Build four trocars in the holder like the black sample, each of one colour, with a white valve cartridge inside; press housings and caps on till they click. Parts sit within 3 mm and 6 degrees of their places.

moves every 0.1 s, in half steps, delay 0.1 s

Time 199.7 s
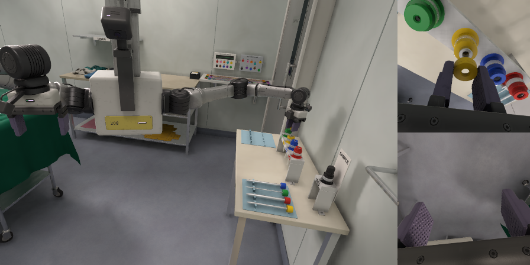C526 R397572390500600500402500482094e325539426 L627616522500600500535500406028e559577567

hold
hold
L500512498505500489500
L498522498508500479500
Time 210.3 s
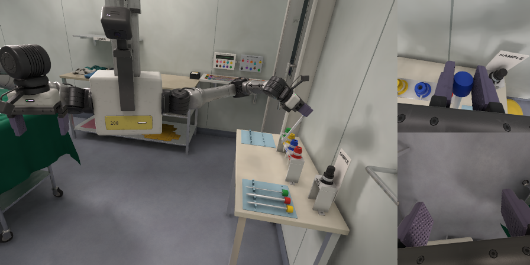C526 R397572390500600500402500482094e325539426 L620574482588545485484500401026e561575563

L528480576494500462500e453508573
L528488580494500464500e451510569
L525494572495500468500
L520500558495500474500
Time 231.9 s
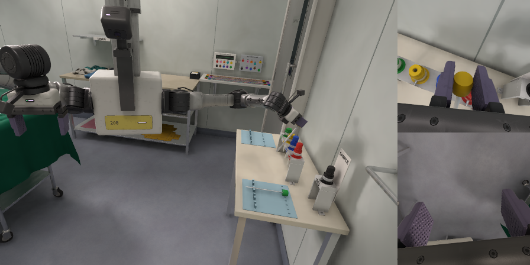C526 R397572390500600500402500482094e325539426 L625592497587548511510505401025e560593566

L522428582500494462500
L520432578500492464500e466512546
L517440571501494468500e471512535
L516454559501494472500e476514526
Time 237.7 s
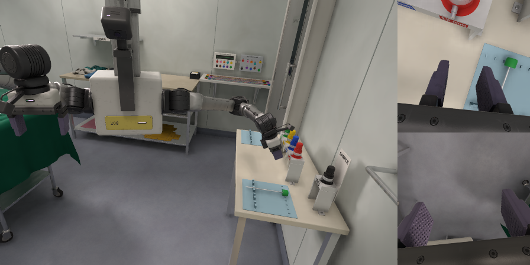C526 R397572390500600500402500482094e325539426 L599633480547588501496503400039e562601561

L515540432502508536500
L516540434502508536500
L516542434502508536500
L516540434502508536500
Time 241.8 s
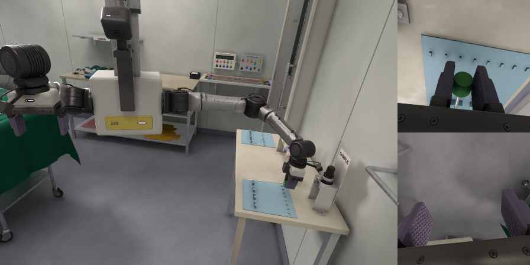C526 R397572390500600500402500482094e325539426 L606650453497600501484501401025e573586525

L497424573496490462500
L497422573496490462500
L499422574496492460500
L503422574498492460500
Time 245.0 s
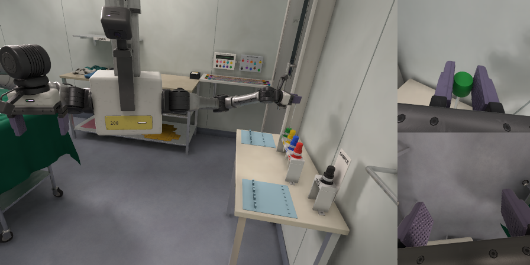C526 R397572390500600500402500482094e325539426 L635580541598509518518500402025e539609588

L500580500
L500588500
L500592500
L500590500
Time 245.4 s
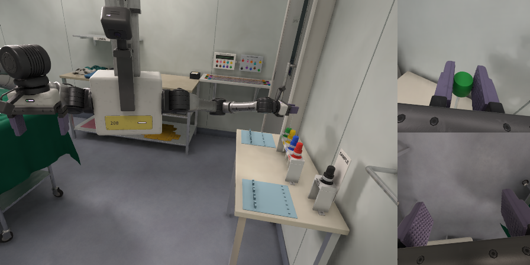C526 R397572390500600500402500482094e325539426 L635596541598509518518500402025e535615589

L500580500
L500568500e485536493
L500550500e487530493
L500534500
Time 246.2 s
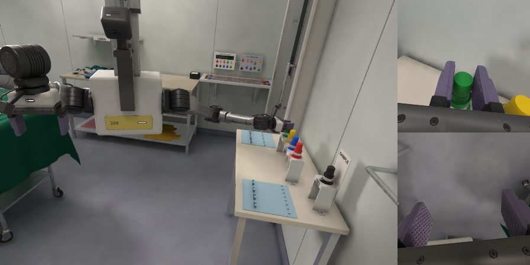C526 R397572390500600500402500482094e325539426 L635617541598509518518500402025e530626587

L500500500
hold
hold
hold
L500500500500500500518
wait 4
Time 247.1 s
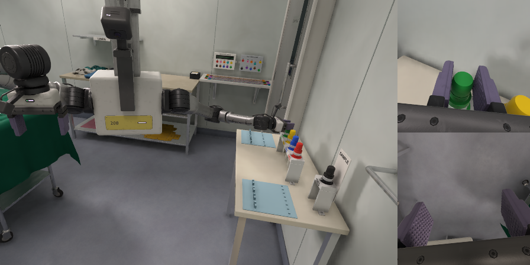C526 R397572390500600500402500482094e325539426 L635617541598509518518500402033e530626587

hold
hold
hold
L482498498
L463494494e486484519
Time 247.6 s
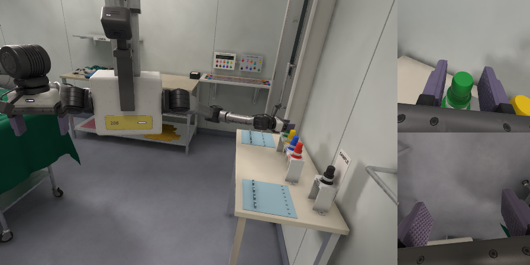C526 R397572390500600500402500482094e325539426 L634617541598509518518500402043e530626587

L443484492e483454536
L433472489e486432542
L428464487e486424542
L430462487e485442532
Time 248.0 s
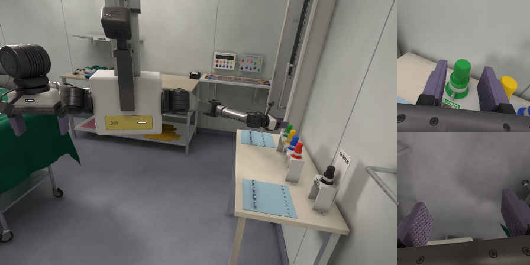C526 R397572390500600500402500482094e325539426 L622613539598509518518500402043e527618593

L439466488e486466519
L449470491e487484511
L461478492e491482511
L473484495e497478508
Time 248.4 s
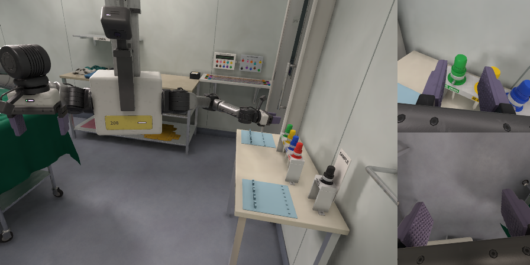C526 R397572390500600500402500482094e325539426 L610606537598509518518500402043e524610598

L488492497
hold
L500500500
hold
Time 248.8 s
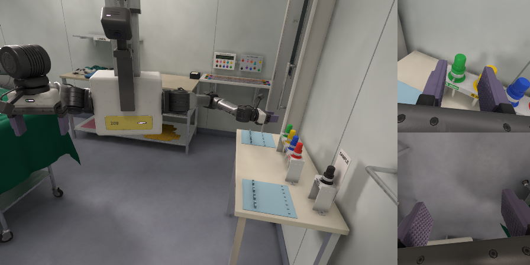C526 R397572390500600500402500482094e325539426 L608604536598509518518500402043e523607599

hold
hold
hold
hold
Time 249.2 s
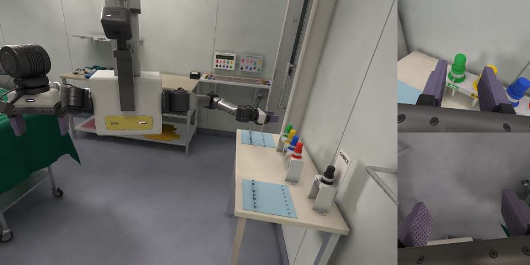C526 R397572390500600500402500482094e325539426 L608605536598509518518500402043e523607599

hold
hold
hold
hold
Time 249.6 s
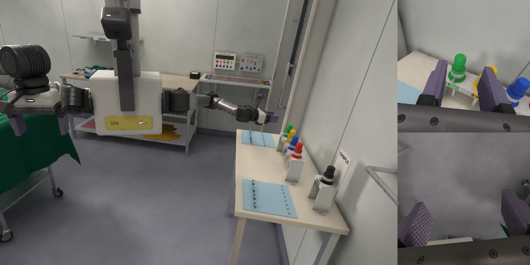C526 R397572390500600500402500482094e325539426 L608605536598509518518500402043e523607599

done
